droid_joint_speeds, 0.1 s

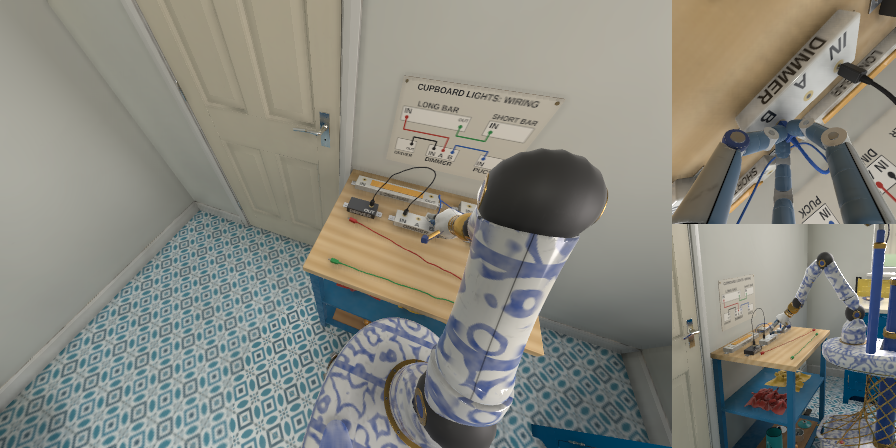R joints -22 26 -29 127 114 28 -129, 570 35 46, 62 23 -75, 70 28 66, 3, tips 0 -4 143, 12 5 146, -11 5 146. Torso joints 495. Base. Camera 7 178 661, 56 22 -80, 37 -93 0

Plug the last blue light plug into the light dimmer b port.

[0.00, -0.01, 0.00, 0.01, 0.00, 0.00, 0.00, 0.92, 0.000, 0.000, 0.000, 0.000, 0.000, 0.000, 0.000, 0.000, 0.000, -0.001, 0.000, 0.000, 0.00]
